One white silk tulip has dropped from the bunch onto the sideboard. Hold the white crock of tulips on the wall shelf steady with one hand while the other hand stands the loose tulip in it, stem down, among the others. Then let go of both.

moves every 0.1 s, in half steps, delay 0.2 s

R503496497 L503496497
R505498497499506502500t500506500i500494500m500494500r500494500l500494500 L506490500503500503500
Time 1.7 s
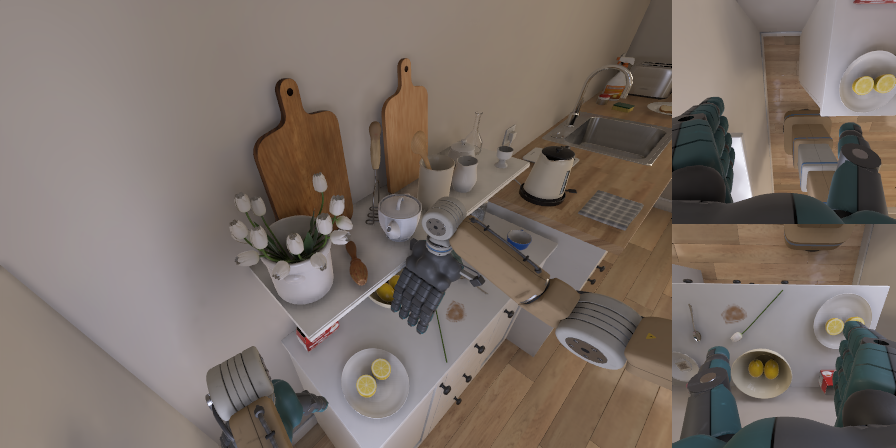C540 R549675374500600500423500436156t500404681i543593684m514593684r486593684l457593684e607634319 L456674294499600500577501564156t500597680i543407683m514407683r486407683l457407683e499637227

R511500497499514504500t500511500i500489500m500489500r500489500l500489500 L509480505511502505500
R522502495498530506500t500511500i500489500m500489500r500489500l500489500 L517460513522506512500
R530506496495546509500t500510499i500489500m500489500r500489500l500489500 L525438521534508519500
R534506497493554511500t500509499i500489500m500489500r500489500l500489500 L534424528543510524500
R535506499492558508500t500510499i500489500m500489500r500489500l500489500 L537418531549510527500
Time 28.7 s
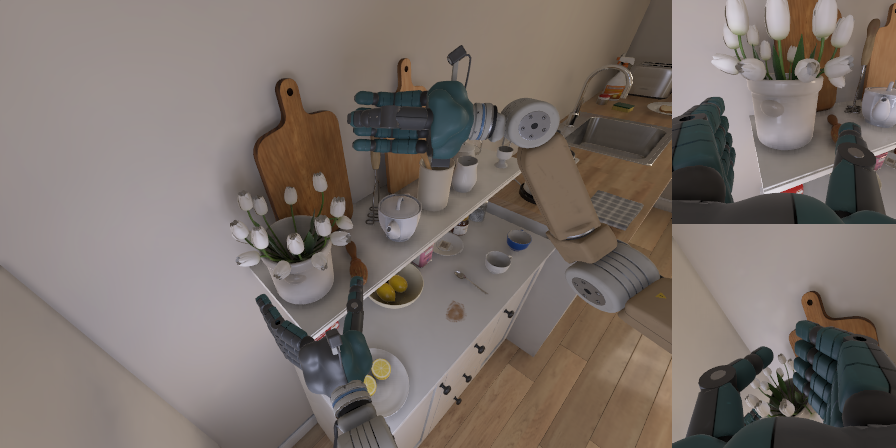C540 R509556384402497521517544588030t500471680i543526683m514526683r486526683l457526683e616620336 L479626336466500594594500534156t500596681i543407684m514407684r486407684l457407684e530684221

L511498468
L507498483
hold
hold
hold
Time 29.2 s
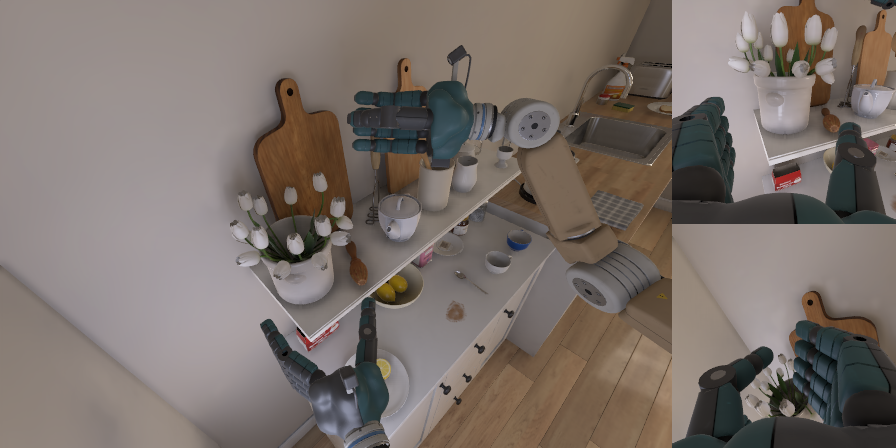C540 R509556384402497521517544588030t500471680i543526683m514526683r486526683l457526683e616619336 L483626325466500594594500534156t500596681i543407684m514407684r486407684l457407684e534689215

hold
hold
L499498496
R502496494
L499498496
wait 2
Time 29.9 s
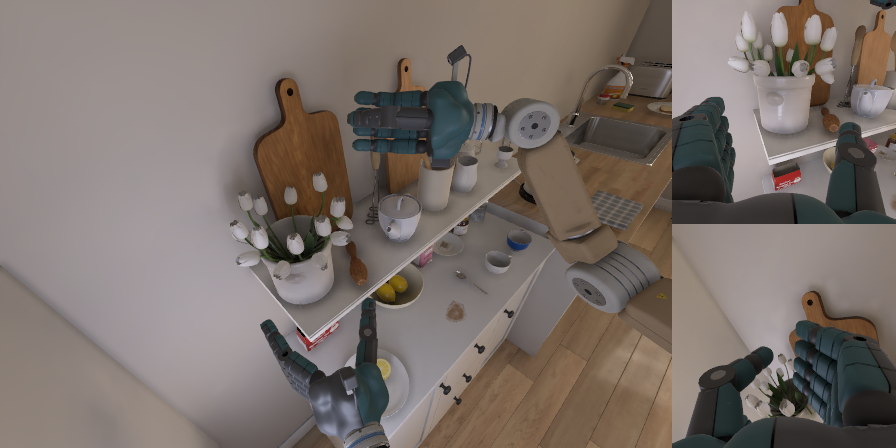C540 R510555384402497521517544588030t500471680i543526683m514526683r486526683l457526683e616620336 L483626325466500594594500534156t500596681i543407684m514407684r486407684l457407684e534689215

hold
hold
hold
hold
hold
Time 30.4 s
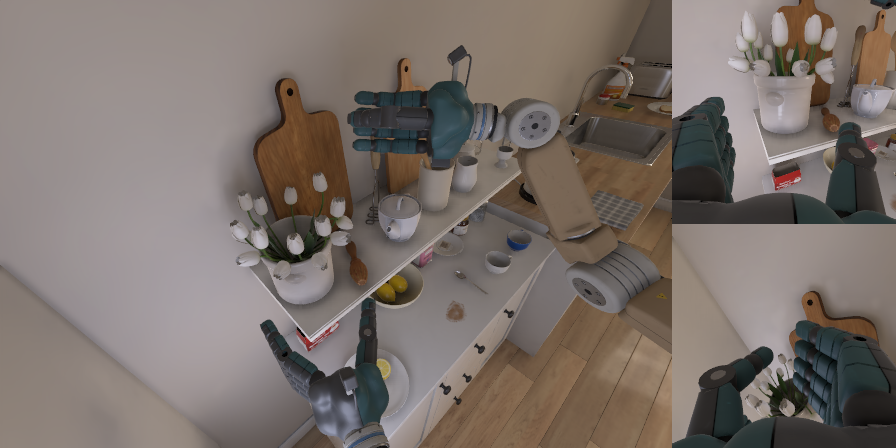C540 R510555384402497521517544588030t500471680i543526683m514526683r486526683l457526683e616620336 L483627325466500594594500534156t500596681i543407684m514407684r486407684l457407684e534689215

hold
hold
hold
hold
hold
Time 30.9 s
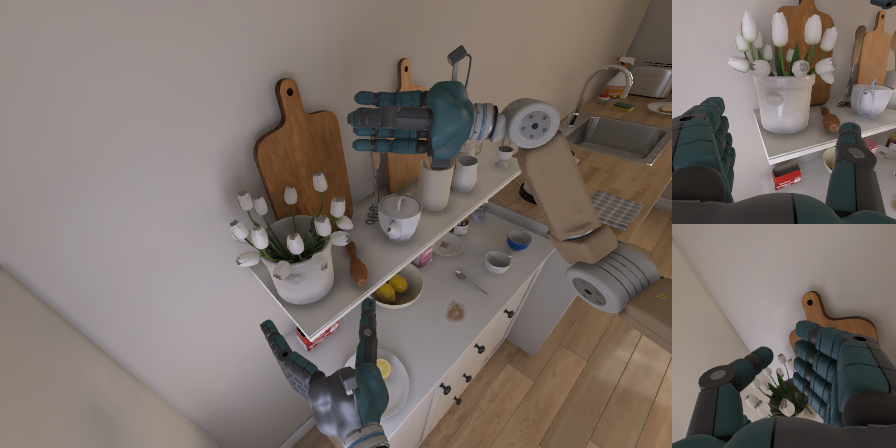C540 R510555384402497521517544588030t500471680i543526683m514526683r486526683l457526683e616620336 L483627325466500594594500534156t500596681i543407684m514407684r486407684l457407684e534689215

done
